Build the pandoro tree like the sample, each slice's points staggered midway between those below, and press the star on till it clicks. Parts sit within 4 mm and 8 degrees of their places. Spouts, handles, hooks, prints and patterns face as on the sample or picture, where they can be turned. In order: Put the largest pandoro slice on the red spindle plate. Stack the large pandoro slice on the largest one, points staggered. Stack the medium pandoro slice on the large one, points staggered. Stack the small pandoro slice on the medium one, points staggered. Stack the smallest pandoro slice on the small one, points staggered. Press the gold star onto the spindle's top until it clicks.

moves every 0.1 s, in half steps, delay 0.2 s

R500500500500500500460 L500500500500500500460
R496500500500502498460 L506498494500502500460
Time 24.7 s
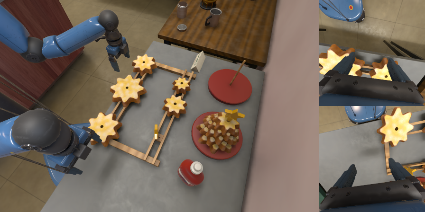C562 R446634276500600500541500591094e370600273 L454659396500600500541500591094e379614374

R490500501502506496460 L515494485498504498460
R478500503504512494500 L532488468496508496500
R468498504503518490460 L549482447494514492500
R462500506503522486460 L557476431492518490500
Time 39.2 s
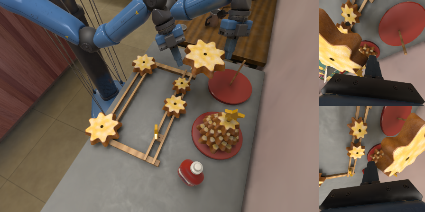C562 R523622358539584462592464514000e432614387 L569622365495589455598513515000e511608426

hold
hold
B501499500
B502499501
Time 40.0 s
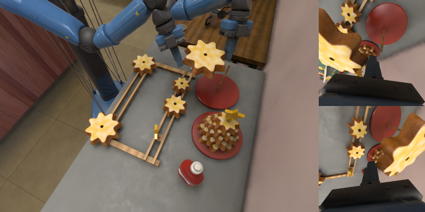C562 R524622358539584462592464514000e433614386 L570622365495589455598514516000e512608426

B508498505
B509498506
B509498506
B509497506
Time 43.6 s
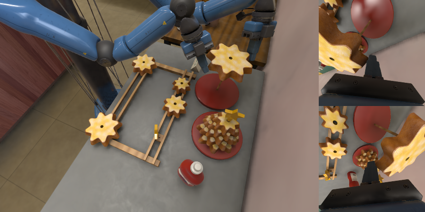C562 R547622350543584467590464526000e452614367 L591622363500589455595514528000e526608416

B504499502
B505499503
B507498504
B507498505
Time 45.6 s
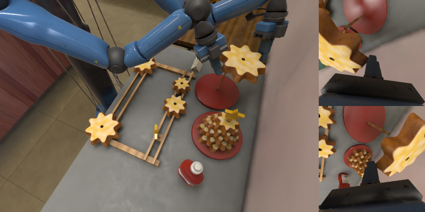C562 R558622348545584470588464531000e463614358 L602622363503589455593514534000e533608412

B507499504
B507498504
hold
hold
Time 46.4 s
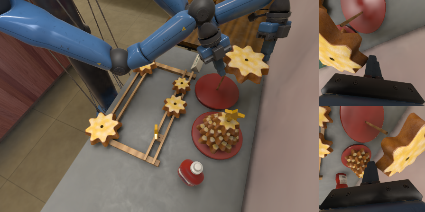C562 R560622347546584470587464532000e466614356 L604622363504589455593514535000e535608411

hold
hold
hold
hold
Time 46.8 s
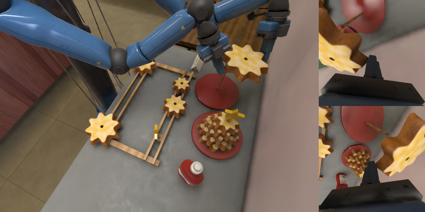C562 R561622347546584470587464532000e466614356 L604622363504589455593514535000e535608411

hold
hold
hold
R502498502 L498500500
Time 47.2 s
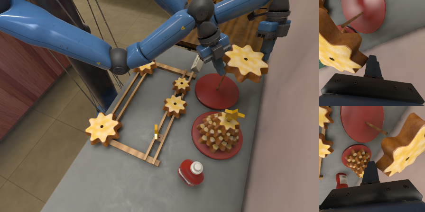C562 R561622347546584470587464532000e466614356 L604622363504589455593514535000e535608411

R508502510500498498500 L503504510
R517508521 L509508522500498500500
R530518537500496498500 L522518541498496500500
R543526550500492498500 L533526556498494502500
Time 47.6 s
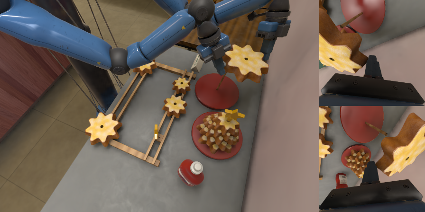C562 R562623348546584471587464533000e466613357 L605623365504589455593514535000e535608412

R545526556500492498500 L535528562500494502500
R541522550500494498500 L531524555500494500500
R530516535500494498500 L520516537
R517508519502496498500 L509510520500498502500
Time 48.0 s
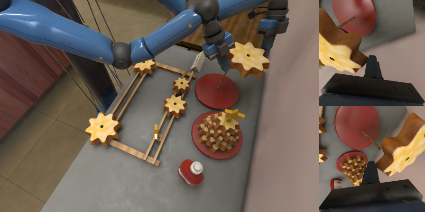C562 R571629360548584472585464537000e470608362 L613629378507589455591514540000e537608419

R508502510 L500504508
L498500502
R502498504
hold
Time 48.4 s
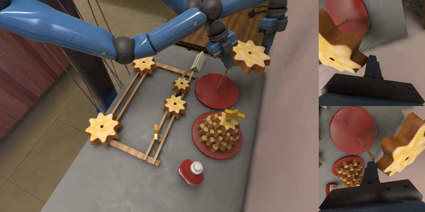C562 R573631362548584474585463538000e471607363 L615630381507589455590514541000e538607420

hold
hold
hold
R490498497 L484498495
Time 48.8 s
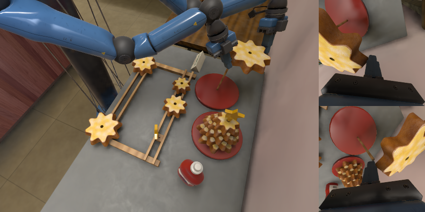C562 R573631363548584474585463538000e471607363 L615630382507589455590514541000e538607421

R478498491 L471498489
R457498484 L451498482
R443498479 L435498475
R439500479 L433498473
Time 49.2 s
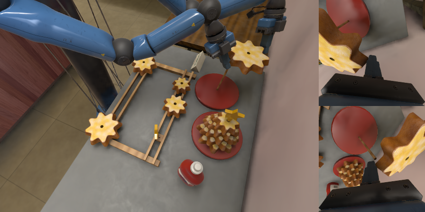C562 R570630361548584474585463538000e467611362 L612630380507589455590514541000e534611420

R445498481500498500500 L439498477
R463498486 L455500484
R480500493 L473502489
R492500498 L486502495
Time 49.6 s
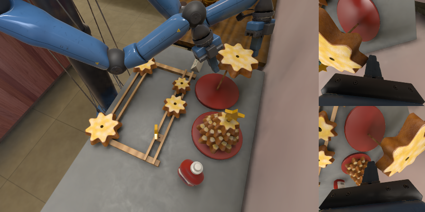C562 R557630356548584474585463539000e459619359 L599630376508589455590513542000e527618418

hold
hold
L494498496
hold
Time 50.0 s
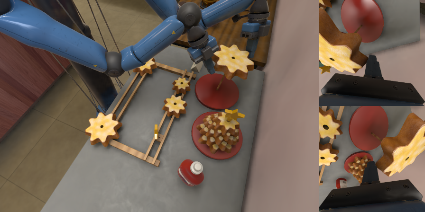C562 R555631356548584474585464539000e458620359 L597630375507589455590514542000e526619418

hold
hold
R502510500 L496510496
R500520498 L496520494
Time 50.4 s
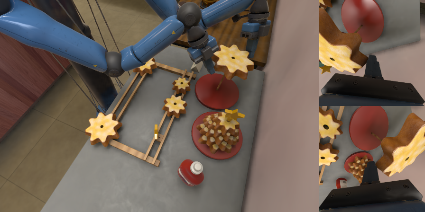C562 R555630356548584474585464539000e458620359 L597630375507589455590514541000e526619418

R500524498 L494524496
R500524500 L494524498
R502526502 L496526498
R502530502 L496532498
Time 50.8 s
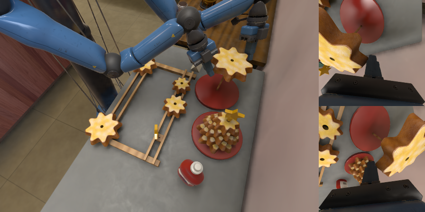C562 R555635355548584474585464539000e456622358 L597634374507589455590514541000e524621418

R502548502 L496550498
R502566502 L496568498
R500580502 L496582498
R500586502 L496588498
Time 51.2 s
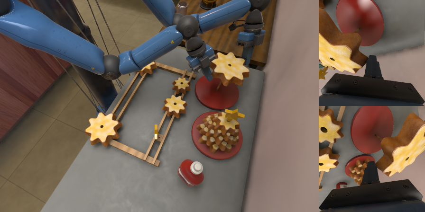C562 R555646355548584474585464539000e453625358 L597646374507589455590514541000e521623419

R500588502 L496588498
R502584502 L494584498
R500568502 L494570498500500500500
R502548502 L496554498
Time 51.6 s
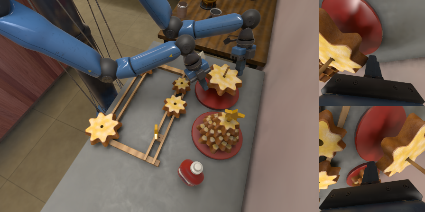C562 R555663355548584474585464539000e449627357 L597662374507589455590514541000e517627420

R502530502 L496534498
R500516500 L496518500
R496506498 L500506502
R490502497500500498500 L506502504
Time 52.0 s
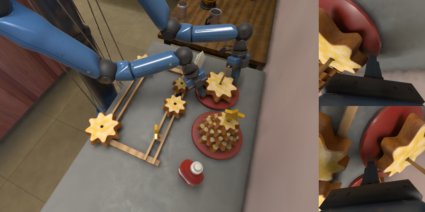C562 R555673355548584474585464539000e448628357 L597673374507589455590514542000e515628420

R488500495 L510498505
R488498495 L510498505
R490498495 L510498505
R490500497 L508500504
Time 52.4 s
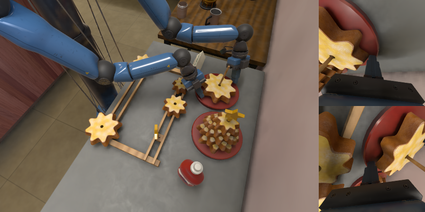C562 R553673354549583474584463539000e446630356 L598673375507589455590514541000e517626420

R490498497 L510498505
R488496495 L512494505
R490488495 L508486504
R492480496 L504478502
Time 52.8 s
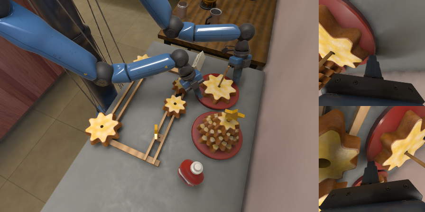C562 R551673353549583474584463539000e443631356 L601673376507589455590514541000e519625421

R494468498 L504466502
R494460498 L506460504
R496464498 L504466504
R498478498 L502478502
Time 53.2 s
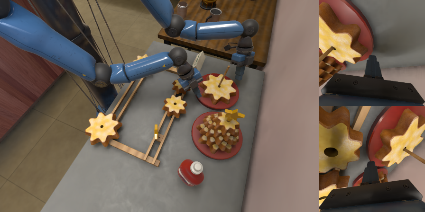C562 R549668353549583474584463539000e443631355 L602667377507589455590514541000e521624421

R498490498 L502490500
hold
R500500500
hold
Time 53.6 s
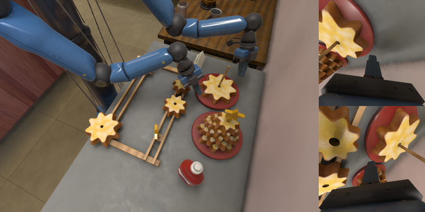C562 R549664352549583474584463539000e443631355 L603663377507589455590514541000e522623421

R500498500 L498498500
R500490500e500492500 L498490500e500492500
R500476500e500476500 L500476500e500476500
R500462500e500462500 L500460500e502462500
R498452500e500458500 L498450500e502458500
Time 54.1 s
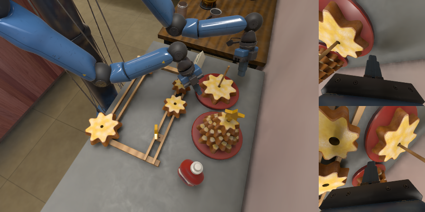C562 R549662352549583474584463539000e443629355 L603662377507589455590514541000e522621421

R498450500e502458500 L498450500e502458500
R498454500e500460500 L500454500e502458500
R500458500e500460500 L500458500e500460500
R500462500e500460500 L500462500e500460500
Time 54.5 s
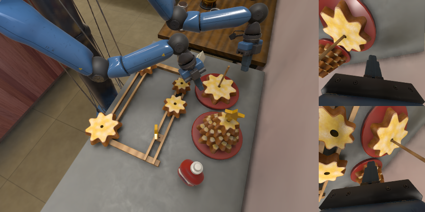C562 R549650352549583474584463539000e443619355 L603650377507589455590514541000e522611421

R500460500e500460500 L500462500e500460500
R500462500e500460500 L500462500e500460500
R500474500e498462500 L500472500e498462500
R498488500
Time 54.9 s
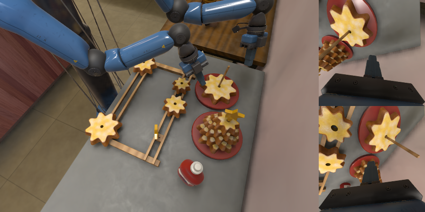C562 R549642352549583474584463539000e443611355 L603642377507589455590514541000e522602421

R498498500
hold
hold
hold
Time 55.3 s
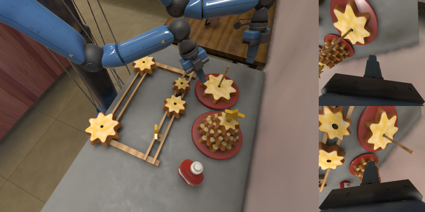C562 R549640352549583474584463539000e443608355 L603640377507589455590514541000e522600421

R488498499500504500500 L488496491500504500500
R470494494500508500500 L473494477500508502500
R447490487500514502500 L454490458500514502500
R429490482500518504500 L439488443500520502500
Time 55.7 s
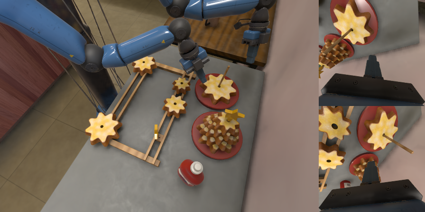C562 R547640352548584473585463537000e441609355 L601640375505589455591514539000e521601420

R417490480500522504500 L425490434500524504500
R413490480502524504500 L420490432500524504500
R413494480502524504500 L418492432502524504500
R415498480500522504500 L417496434502524504500
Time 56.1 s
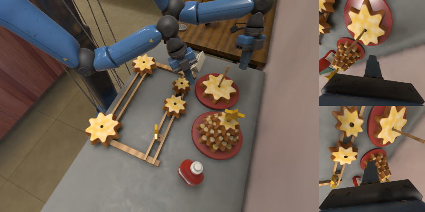C562 R531638348542585467590465524000e430614354 L587638363497589455595516525000e515603415

R415500480500522504500 L415500438500522504500
R415504482500522504500 L413504442500522504500
R415508482500520504500 L413506442500520502500
R415510482500520502500 L411510444500520502500
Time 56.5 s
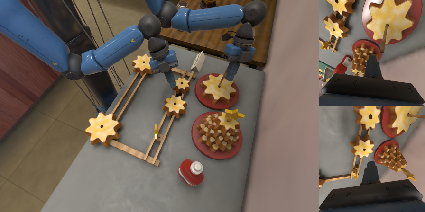C562 R512638344534586462594467508000e418617352 L568637348487590458598518508000e508606409

R415514482500520502500 L409514449500518504500
R415518482502518504500 L409516451502518504500
R417518484502516504500 L409518453502518502500
R417518484500516502500 L408518455500516502500
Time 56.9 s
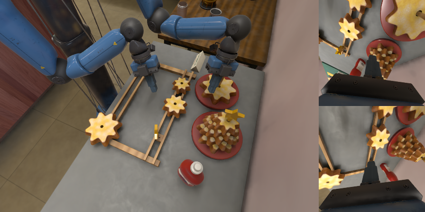C562 R493640340526587458595468494000e403619349 L548640336479590461598520494000e499609406

R415518484500516502500 L408518457500516502500
R415518484502514502500 L408518457500516502500
R417518484502514502500 L408516459500514502500
R417518484500514502500 L406516461502514502500
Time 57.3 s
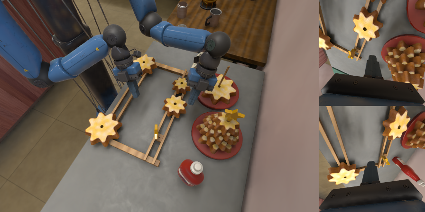C562 R474644336520588456594470482000e386618346 L528644325473590465596521481000e491611404

R417518486500514502500 L406518461502514502500
R415518484502514502500 L406518461500514504500
R415518484502514502500 L406518463500514502500
R417518486502512502500 L404516463500514502500
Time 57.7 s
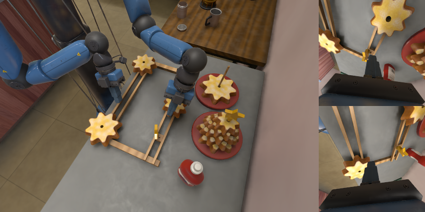C562 R456649332514588455591471472000e369614342 L507648316468590470593523471000e485612401

R417518486502512502500 L404518463502514502500
R417518484500514502500 L406516463502512502500
R417518484500514502500 L406516465500512502500
R419516484502512502500 L406516467500514502500
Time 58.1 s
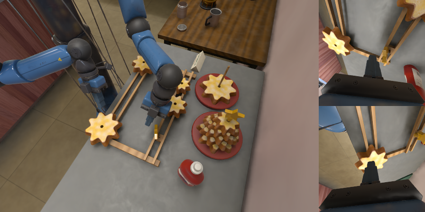C562 R437653329508589455588473462000e352605338 L485653308464590474589524462000e479611397

R429514486502510502500 L416514470500512502500
R443512489500510502500 L433512475500508502500
R462508494 L455508482500506500500
R480504497500502500500 L476504491500504500500
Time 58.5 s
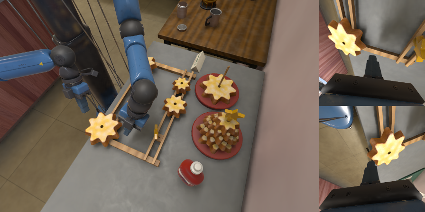C562 R420656325503590456585474454000e339595338 L466656300461590478585526454000e474609391

R490502499502502500500 L490500497
L498500498
hold
R500500500
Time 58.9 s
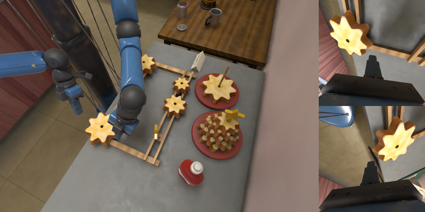C562 R416657325502590456584474452000e336593339 L461657298461590479584526452000e473608390

hold
hold
R502510500 L500510502
R502524500 L502526502
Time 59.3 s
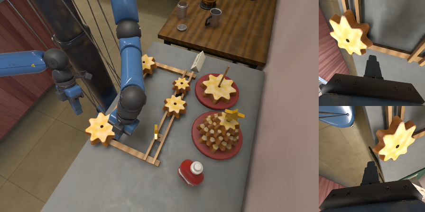C562 R416657325502590456584474452000e336593339 L461657298461590479584526452000e473608390

R504542502 L502544504
R506556502 L502556504
R508556500 L500558504
R506548498 L498548504
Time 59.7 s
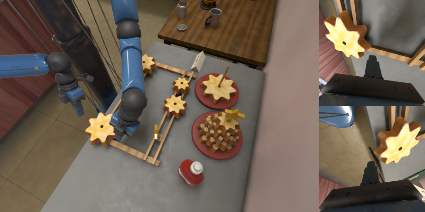C562 R416665325502590456584475452000e338595340 L461665299460590479584526452000e473608390

R508534498 L494532504
R510520496 L492520506
R508508496 L490508506
R508502496 L490502506
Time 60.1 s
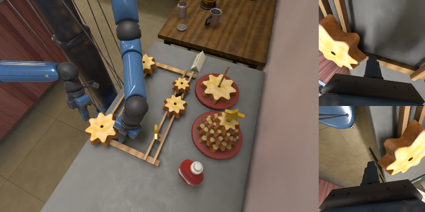C562 R418674324502590456584475452000e341598344 L460674300460590479584526452000e473609390

R510498496 L490498506
R510496496 L490498506
R508490496 L490492504
R510482496 L490486506
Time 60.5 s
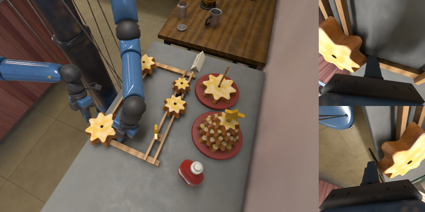C562 R420675323501590456584475451000e342599348 L458674301461590479584525452000e472609392

R510468497 L490470506
R510454497498498498500 L490458506
R510450497 L490454506
R510452496 L490456506
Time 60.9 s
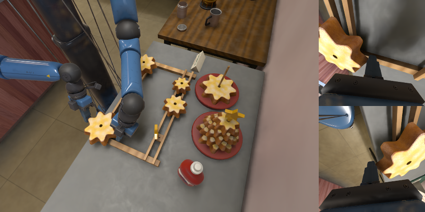C562 R420670323501590456584476451000e342598348 L458669301461590478584525452000e471610393

R510464496 L490468504
R508478498 L492484504
R508490498 L492494506
hold
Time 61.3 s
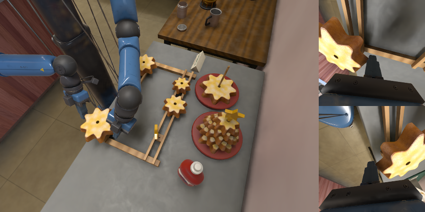C562 R420661322501590456584476452000e341598349 L457661301462590479584525452000e471610393

L494500504
hold
R508496498 L496500504502500502500
R514494497500494498500 L504498510502496502500
R522490497500488498500 L519494515502490502500
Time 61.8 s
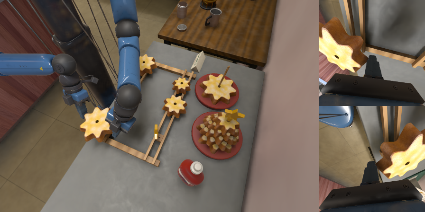C562 R421661322501590456584476452000e341598350 L457660301461590479584525452000e471610393

R534484496498480496500 L535488526500480502500
R546478496498472498500 L552482535500472502500
R554476497500466498500 L560478543502470502500
R560474497500466498500 L566478545502468500500
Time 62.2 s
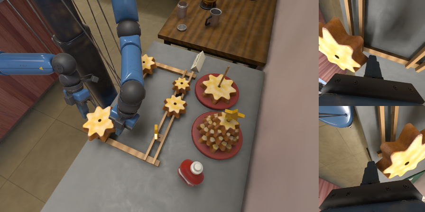C562 R427658321507590457590475464000e343599352 L465658306464589473590526465000e473613401

R568474499500466498500 L570478547500468500500
R574474500500466498500 L573478548500468502500
R578474502500468498500 L575476548502468502500
R582474506500468498500 L577478550502470502500
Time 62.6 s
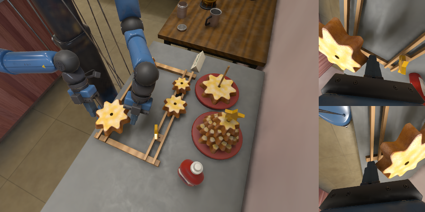C562 R440653321518590460596476488000e351605355 L481652316472589465596525488000e474616411

R586474508500470498500 L577478550500472502500
R589476510500470498500 L577478550500472500500
R591476513500472496500 L577478550502474500500
R593476515500474496500 L579478550502474502500
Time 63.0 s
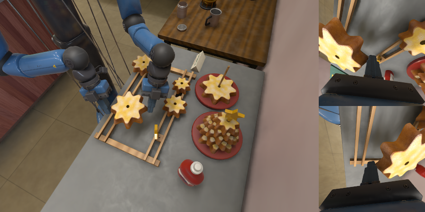C562 R456648322525590465597476507000e365612353 L497648326479589460596526508000e474618419

R595476517500474498500 L579480548500474502500
R595478519500474498500 L579480550500476500500
R597476519500474498500 L579480550500476500500
R597476519500474498500 L577480548500476502500
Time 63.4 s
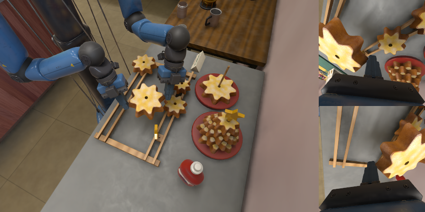C562 R475644326532590470593475526000e383618350 L515643337488589457593526527000e476618422

R599476521502474498500 L577478548500476502500
R599476521502474498500 L577478548502476500500
R597476523500474498500 L574480546502478500500
R597478523500476498500 L574480544500478502500
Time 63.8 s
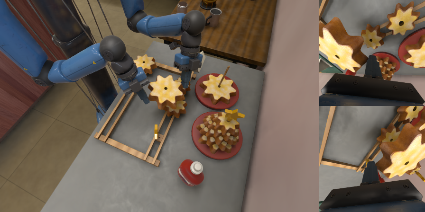C562 R496639329537590477587475543000e404619348 L532639348496589455586526544000e480618422

R597480525502478498500 L574482544500478502500
R597480527502478498500 L574482544500480500500
R596482529500480498500 L574484544500482500500
R596484531500482498500 L576486542500484500500
